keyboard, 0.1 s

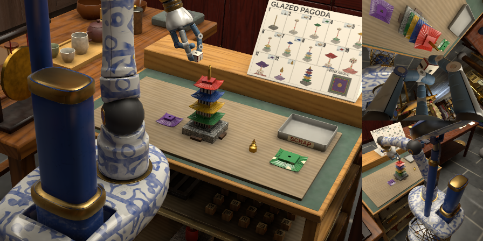R 60 676 1602, 39 89 -23, 77 -45 -44, 27, tips 0 16 116, 23 9 150, -23 9 150. Base. Camera 1777, 2 50 87, 100 -4 0

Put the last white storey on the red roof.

> d12 f1 w3 x15
